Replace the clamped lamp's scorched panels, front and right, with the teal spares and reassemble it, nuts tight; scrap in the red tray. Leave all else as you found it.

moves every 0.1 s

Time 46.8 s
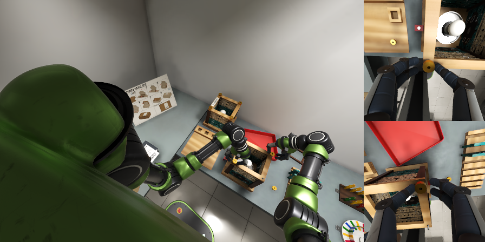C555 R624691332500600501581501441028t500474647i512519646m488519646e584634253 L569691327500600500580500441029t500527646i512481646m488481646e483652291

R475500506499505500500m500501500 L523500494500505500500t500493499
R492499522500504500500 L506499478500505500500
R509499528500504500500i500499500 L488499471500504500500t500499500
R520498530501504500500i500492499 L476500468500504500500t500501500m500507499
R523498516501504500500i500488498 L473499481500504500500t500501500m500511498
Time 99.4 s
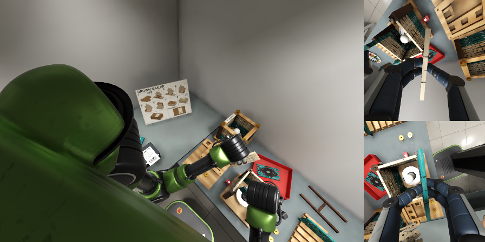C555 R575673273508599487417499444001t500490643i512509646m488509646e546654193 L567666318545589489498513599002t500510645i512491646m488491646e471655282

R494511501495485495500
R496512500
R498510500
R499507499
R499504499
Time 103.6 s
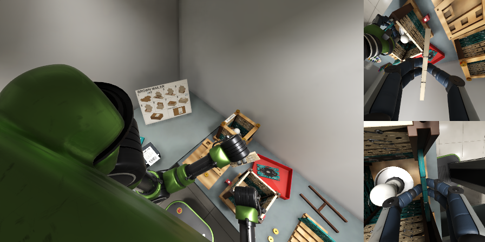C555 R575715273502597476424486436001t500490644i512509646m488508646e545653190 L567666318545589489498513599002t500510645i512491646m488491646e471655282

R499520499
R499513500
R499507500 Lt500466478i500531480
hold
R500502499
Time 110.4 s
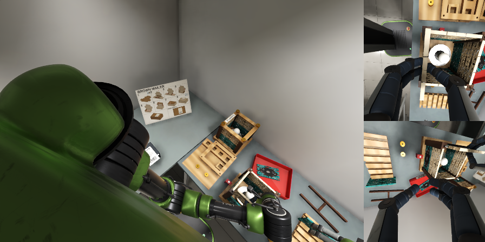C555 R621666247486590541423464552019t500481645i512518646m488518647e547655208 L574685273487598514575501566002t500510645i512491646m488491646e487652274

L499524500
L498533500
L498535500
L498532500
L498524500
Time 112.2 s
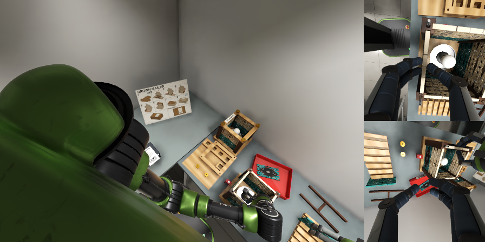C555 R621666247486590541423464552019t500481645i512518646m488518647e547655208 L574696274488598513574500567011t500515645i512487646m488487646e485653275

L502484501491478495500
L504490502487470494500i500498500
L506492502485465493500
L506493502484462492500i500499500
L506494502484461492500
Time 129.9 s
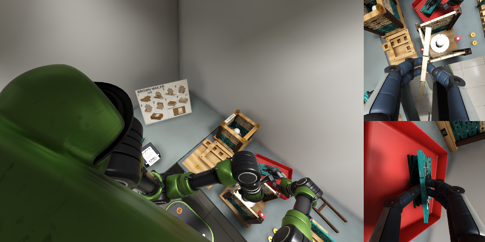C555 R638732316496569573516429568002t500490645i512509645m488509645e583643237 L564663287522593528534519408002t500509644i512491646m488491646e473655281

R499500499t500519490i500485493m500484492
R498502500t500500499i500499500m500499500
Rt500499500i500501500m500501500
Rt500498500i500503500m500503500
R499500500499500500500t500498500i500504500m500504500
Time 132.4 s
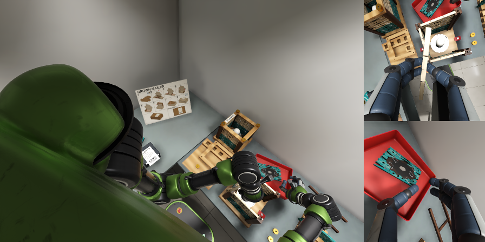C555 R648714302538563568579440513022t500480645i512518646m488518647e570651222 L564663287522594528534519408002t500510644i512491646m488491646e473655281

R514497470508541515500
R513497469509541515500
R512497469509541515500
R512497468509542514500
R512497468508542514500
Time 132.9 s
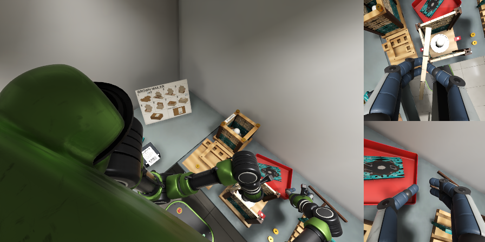C555 R654713289558567546581460457022t500480645i512518646m488518647e562654216 L564663287522594528534519408002t500510644i512491646m488491646e473655281

R512497468508541514500
R512498468508541514500
R512498468509541514500
R512499467509542514500
R512498467509542514500
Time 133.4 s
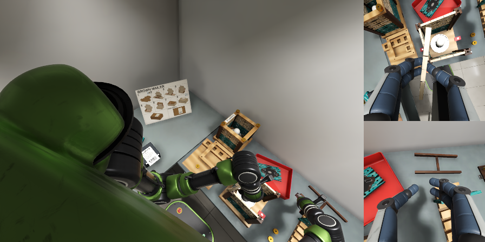C555 R660713275562576518547482414022t500480645i512518646m488518647e557655212 L564663288522594528534519408002t500510644i512491646m488491646e473655281

R512498468508542514500
R512499469508541514500
R512499469508541514500
R513500469509542514500
R512501470509542514500
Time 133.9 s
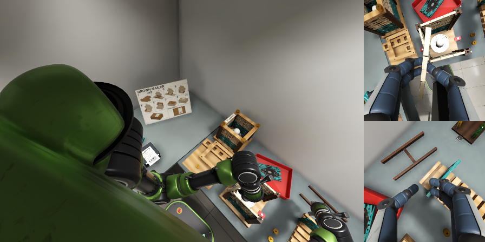C555 R666713261548588494491498400022t500480645i512518646m488518647e558654212 L564663288522593528534519408002t500510644i512491646m488491646e474655281

R512503472509542514500
R511505473509542514500
R510506475508540513500
R508507478508538512500
R507507483507533510500
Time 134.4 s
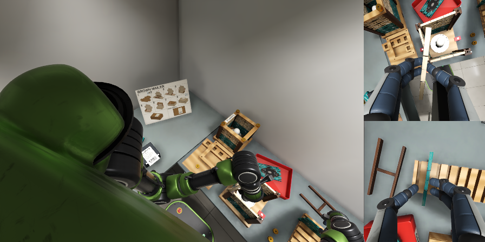C555 R670716250523596484439502421022t500480645i512518646m488518647e565653214 L564663288522593528534519408002t500510644i512491646m488491646e473655281

R504505488505525508500
R502503493503516505500
hold
hold
hold
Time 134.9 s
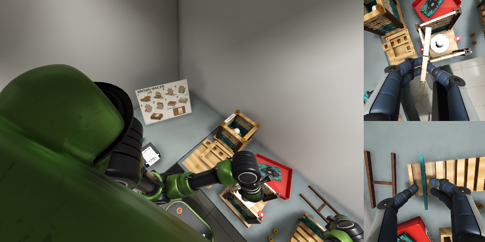C555 R671718248514598485425500434022t500480645i512518646m488518647e569652215 L564663287522593528534519408002t500510644i512491646m488491646e473655281

hold
R499504500t500503500i500498500m500498500
R499509500t500509497i500494498m500493498
R499515500t500502500i500498500m500498500
R499518501t500510497i500493498m500492498
R499518500t500520491i500484494m500484494
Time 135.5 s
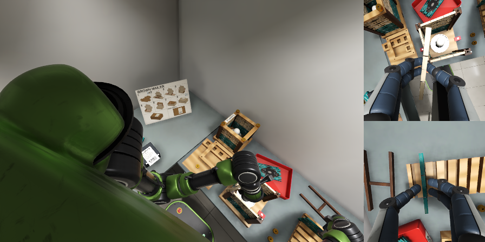C555 R671722248514598484425500434011t500486644i512514645m488514646e570652216 L564663287522594528534519408002t500510644i512491646m488491646e473655281

R499516500t500497501i500502501m500502501
R498511500t500491504m500506502
R497510499500500501500t500489505i500509504m500506502
Ri500504502m500503501
Rt500499500i500501500m500501500
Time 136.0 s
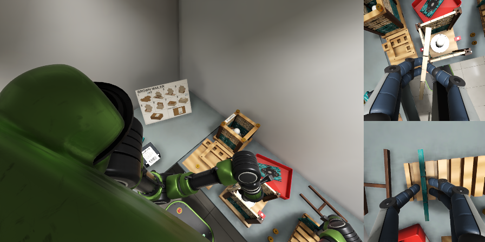C555 R671727248514598484425500434018t500482646i512517647m488516647e571652216 L564663288522594528534519408002t500510644i512491646m488491646e473655281

Li500531479m500530480
hold
hold
hold
R498498500
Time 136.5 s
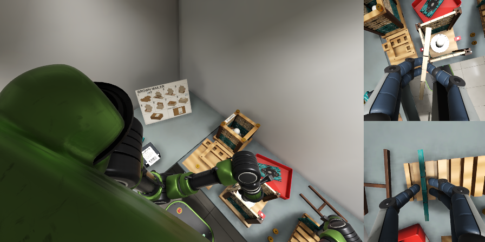C555 R671727248514598484425500434017t500483645i512516646m488516647e571652216 L564663287522593528534519408002t500510645i512491645m488491645e473655281

hold
hold
R499499500
hold
hold
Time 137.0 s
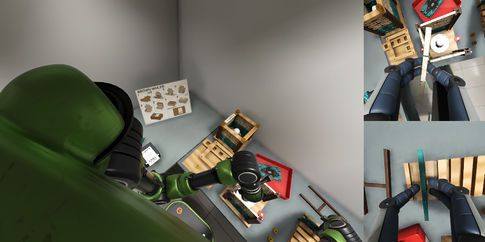C555 R671727248514598484425500434017t500483645i512516646m488516647e571652216 L564663287522593528534519408002t500510645i512491645m488491645e473655281

hold
hold
Rt500504500i500496500m500496500
Rt500505500m500495500
Rt500505500i500495500m500495500
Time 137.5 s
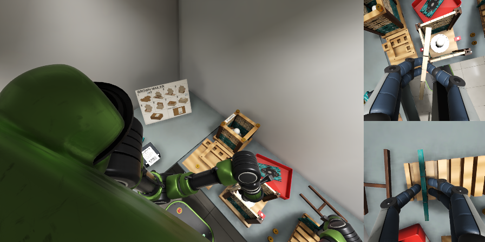C555 R671727248514598484425500434011t500485646i512514646m488514647e571652216 L564663287522594528534519408002t500510645i512491645m488491645e473655281

Rt500505500i500495500m500495500
Rt500505500i500495500m500495500
Rt500500499i500498500m500499500
Rt500515493i500489495m500489495
Rt500528482i500478488m500478488
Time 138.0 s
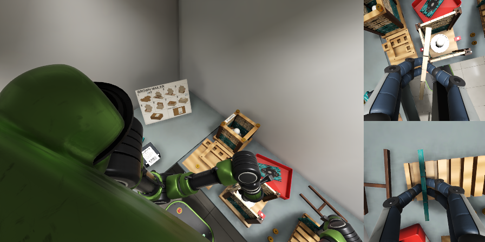C555 R671727248514598484425500434003t500489645i512510646m488510647e571652216 L564663287522593528534519408002t500510645i512491645m488491645e473655281

R499498500t500537473i500471482m500470482
R499492500t500535474
R499484500t500534476i500471483
R498473501
R497464501500499500500
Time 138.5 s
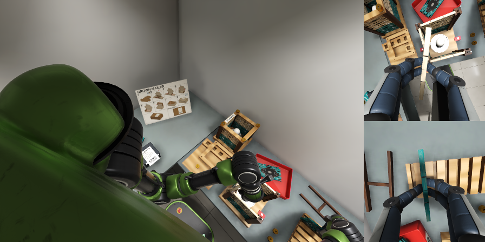C555 R671721248514598484425500434001t500491644i512510646m488510646e570652216 L564663287522594528534519408002t500510645i512491645m488491645e473655281

R492460502500494500500
R484460504500488500500
R471459508500480500500
R459459512499473500500
R451459515499468500500
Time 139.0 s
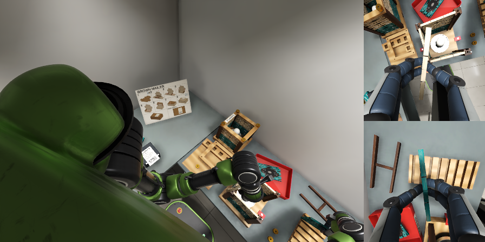C555 R661705251517598488443500418001t500491644i512510646m488510646e562654213 L564663287522594528534519408002t500510645i512491645m488491645e473655281

R446460517499466500500
R444461518500465500500
R442463518500465500500
R442464518500465500500
R441465518500466501500
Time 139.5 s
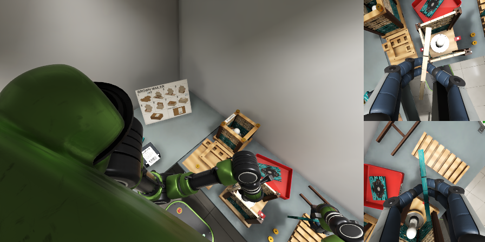C555 R639689259522597497489499401001t500491644i512510646m488510646e549655208 L564663288522594528534519408002t500510645i512491645m488491645e474655281

R441465518500465501500
R440467518500465501500
R440469519500464501500t500533477i500470482m500470481
R440472520500464501500
R444478519500464501500
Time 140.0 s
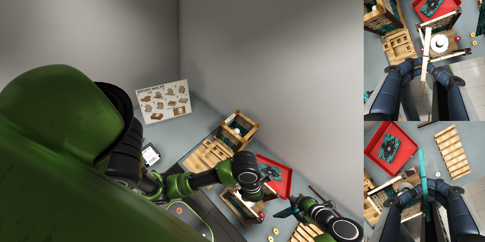C555 R614676267521598508539499408001t500491644i512510646m488510646e542655204 L564663288522594528534519408002t500510645i512491645m488491645e474655281

R451485517500467501500
R463496513500473502500
R474505509500480502500
R486510505
R493511502
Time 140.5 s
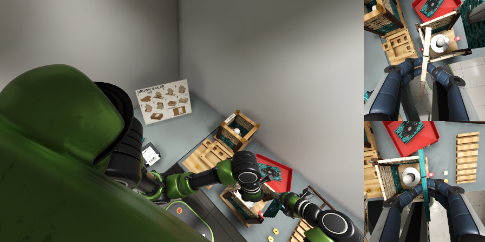C555 R602676272516598513566499425001t500491644i512510646m488510646e541655203 L564663288522594528534519408002t500510645i512491645m488491645e474655281

R497509500500498501500
R498506499
R499503500
R499502500
R499502500
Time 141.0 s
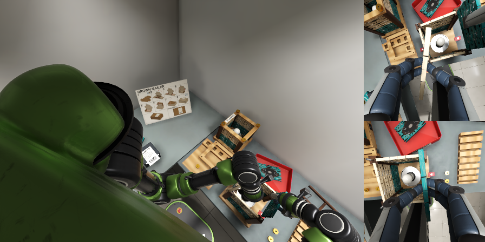C555 R602678272515598513566500425001t500491644i512510646m488510646e541655202 L564663288522593528534519408002t500510645i512491645m488491645e474655281

hold
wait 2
Rt500532478
Lt500468481
R499500499
hold
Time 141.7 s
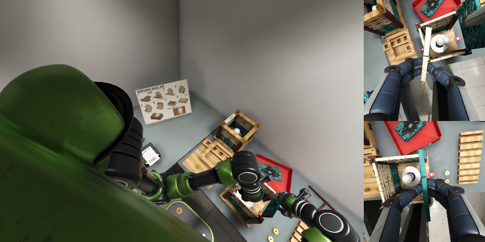C555 R602679272515598513566500425001t500491644i512510646m488510646e540655202 L564663288522594528534519408002t500510645i512491645m488491645e474655281

hold
hold
R499500499500500499500
R499500499500501497500
R498501499499501494500
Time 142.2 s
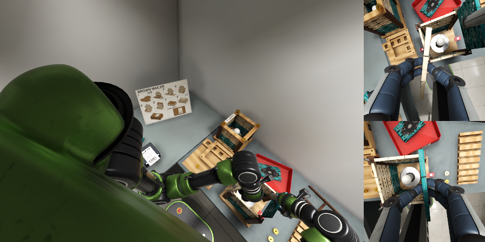C555 R602679271517598513566499425001t500491644i512510646m488510646e540655202 L564663288522594528534519408002t500510645i512491645m488491645e474655281

R497501500499501492500
R497501500498501492500
R497502499499500494500
R498504499
R498506499
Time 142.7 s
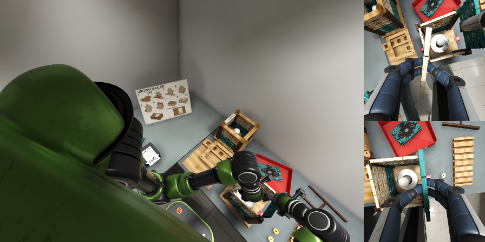C555 R601680271525596512565492425001t500491644i512510646m488510646e537654199 L564663288522593528534519408002t500510645i512491645m488491645e474655281

R497507498
R497506498
R498505499499500501500
R500504500498500502500t500532479i500470481m500469481
R502504502497500503500
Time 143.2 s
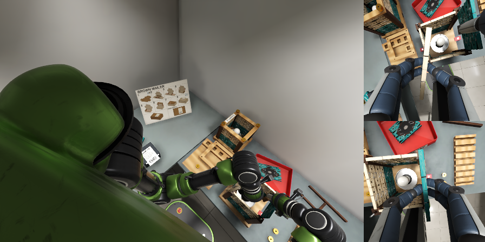C555 R601683271524596510565492425001t500491644i512510646m488509646e537654198 L564663288522593528534519408002t500510645i512491645m488491645e474655281

R502504502497500503500
hold
hold
hold
R498507499
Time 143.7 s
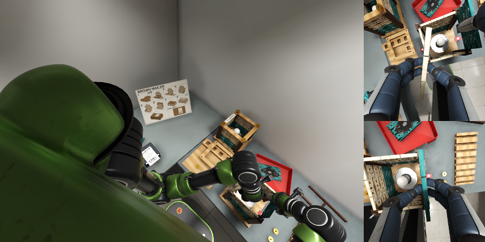C555 R602684272522597508565491425001t500491644i512510646m488509646e539654200 L564663288522594528534519408002t500510645i512491645m488491645e474655281

R499515499
R499528500
R499538500
R499546500
R499549499
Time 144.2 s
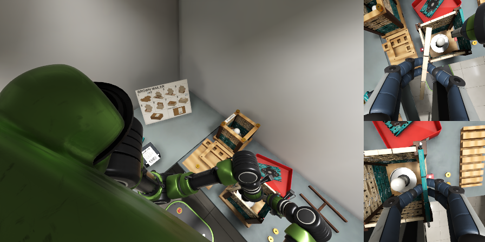C555 R602698272522597508566491425001t500491644i512510646m488509646e537654198 L564663288522594528534519408002t500510645i512491645m488491645e474655281

R499550499
R499549499
R499544499
R499537499
R499527499
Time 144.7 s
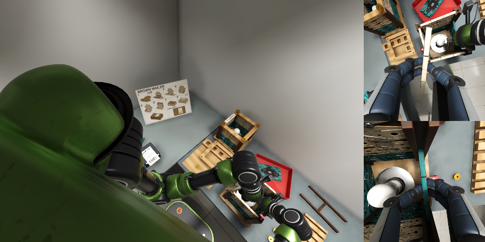C555 R602717272522597508565491425001t500491644i512510646m488509646e536654198 L564663288522594528534519408002t500510645i512491645m488491645e474655281

R499518499
R499510500
R498504500
Rt500531480i500469480m500469480
hold
hold
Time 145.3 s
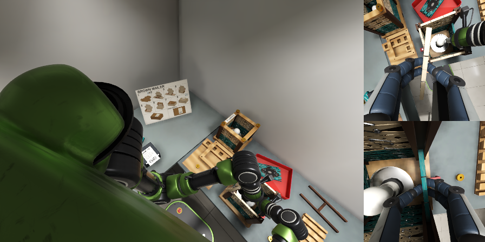C555 R602721272522597508565491425001t500491644i512509646m488509646e536654198 L564663288522593528534519408002t500510645i512491645m488491645e474655281

R499500499t500517492i500483492m500483492
R499499499t500501500i500500501m500500501
R499494499t500499500i500501500m500501500
R499486499t500498500i500502500m500502500
R499471500t500497499i500503499m500503499
R499456500t500495500i500505500m500506500
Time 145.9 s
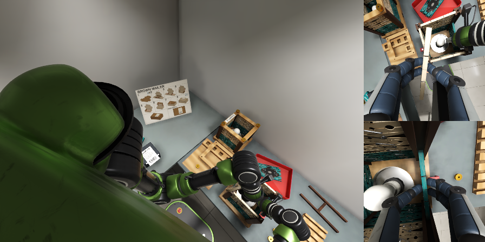C555 R602717272522597508566491425008t500487644i512512646m488512646e536654197 L564663288522594528534519408002t500510645i512491645m488491645e474655281

R499444500t500494501i500505500
R499440499
R499443499i500502500
R500451498500501500500 L499500499
R502464491500503501500t500499500 L504501497499498500500
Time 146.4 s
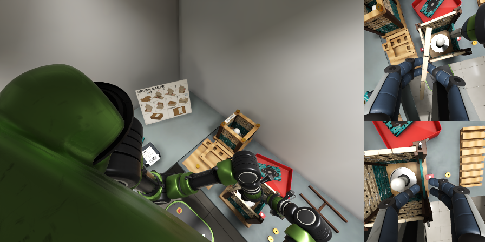C555 R602694272522597508565492425019t500482645i512517646m488518647e537654198 L564663288522594528534519408002t500510645i512491645m488491645e474655281

R505476481501507502500 L510502495498497500500
R510485466503511503500 L521504490496494500500
R515489452504514504500 L533506485494491500500
R520491442504516504500 L545509480492487500500
R521492437504517505500 L553511477491485500500
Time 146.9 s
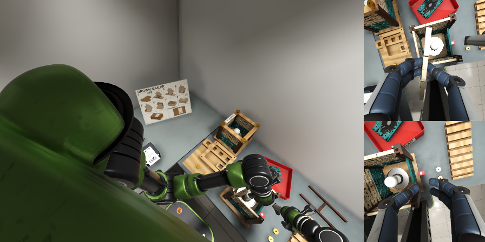C555 R607687257519598509554498416020t500481645i512518646m488518647e531653199 L574665283519595524543514411002t500510645i512491645m488491645e482654281

R521493439504517504500 L557512476490484500500
R518494444504515504500 L557513476490483500500
R513496457503512503500 L552514478490484500500
R508497470501508502500 L544515480491486500500
R504498483500505501500 L531517486493490499500
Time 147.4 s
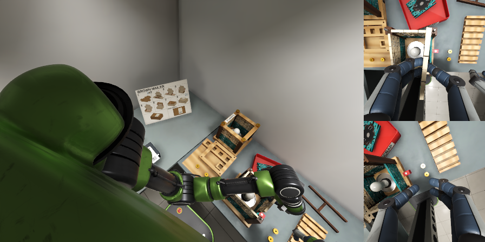C555 R614685237515598512536505407020t500481645i512518646m488518647e528653206 L596672274513598514562503421002t500510645i512492645m488491645e498649280

L518518491496493499500t500467479m500529481
L507516496498496499500
L502512498
L499507500
L499504500
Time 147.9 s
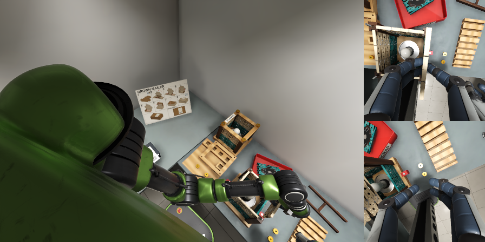C555 R615684235515598511534505406020t500481645i512518646m488518647e529653207 L601678272513599512567500426002t500510645i512491645m488491645e500648279

L499502500
L499502500
hold
L498501500
hold
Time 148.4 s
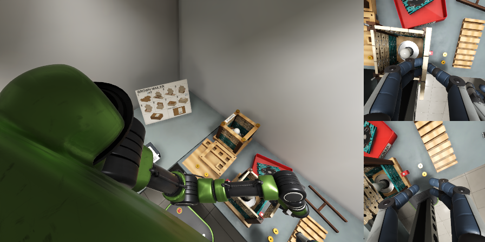C555 R615684235515598511534505406020t500481645i512518646m488518647e529653207 L602679272513598512567500426002t500510645i512491645m488491645e499648279

hold
hold
L498500499
L498501499501500498500
L497503498503500496500
L497504499503500496500
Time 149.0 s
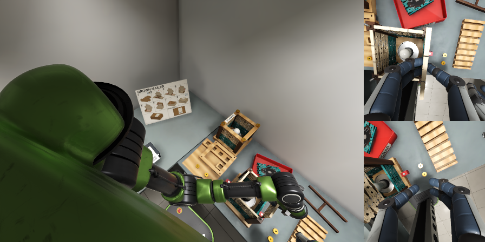C555 R615684235515598511534505406020t500481645i512518646m488518647e529653207 L601680272515598513567500426002t500510645i512491645m488491645e498649279

L497505499502500497500
L497505499
L497506499
L497506499
L498506500499500501500
